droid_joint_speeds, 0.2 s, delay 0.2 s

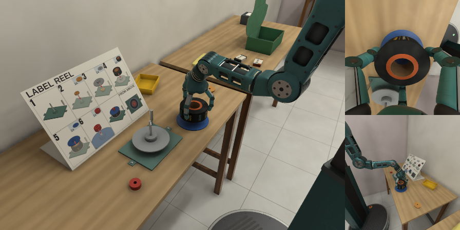R joints -16 4 87 -14 -53 -159, 458 85 68, 0 0 -100, -100 2 0, 108, tips 0 -63 153, 54 31 152, -54 31 153. Torso joints 835. Base. Camera -206 602 687, 67 -41 -62, -52 -85 1

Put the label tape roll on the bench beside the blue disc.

[-0.01, 0.02, -0.12, -0.03, 0.10, 0.04, 0.37, 0.000, 0.000, 0.000, -0.005, 0.000, 0.000, 0.000, 0.000, 0.000, 0.000, 0.000, 0.000, 0.00]
